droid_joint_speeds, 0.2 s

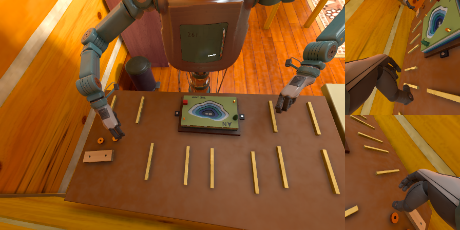R joints 41 62 -36 97 71 -55 -6, 527 -349 111, 7 2 -100, 88 46 8, 41, tips 15 19 124, 23 75 125, 6 75 125. L joints 95 94 -114 132 38 -22 15, 416 328 139, 45 10 -89, -65 72 -24, 28, tips 16 -17 107, 16 -76 107, 6 -43 74. Torso joints 376. Base. Camera 745 -11 722, -44 -16 -89, -11 99 -12

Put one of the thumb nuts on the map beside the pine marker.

[-0.03, -0.11, -0.02, -0.66, 0.06, 0.07, -0.22, 0.57, 0.000, 0.000, 0.000, 0.000, 0.000, 0.000, 0.000, 0.000, 0.000, 0.00, 0.00, 0.00, 0.00, 0.00, 0.00, 0.00, 0.71, 0.000, 0.000, 0.000, 0.000, 0.000, 0.000, 0.000, 0.000, 0.000, 0.000, 0.000, 0.000, 0.00]
